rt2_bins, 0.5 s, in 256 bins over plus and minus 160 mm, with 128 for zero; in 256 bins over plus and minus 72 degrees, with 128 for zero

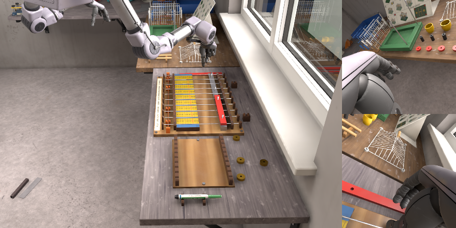R 567 -303 87, 1 1 -100, 89 45 1, 30, tips 15 24 124, 22 69 125, 5 70 125, -11 40 66, -27 38 59. L 487 386 190, 0 0 -100, -100 0 0, 96, tips 15 12 123, 26 -105 124, 5 -106 125, -16 -106 122, -40 -102 103. Base. Camera -720 -1145 743, 65 54 -53, 63 -78 -1

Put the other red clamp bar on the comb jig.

0 156 161 94 127 129 151 175 128 128 128 128 128 128 128 128 128 128 128 128 128 128 128 128 128 128 128 128 128 0 128 128 128 128 128 128 128 128 128 128 128 128 128 128 128 128 128 128
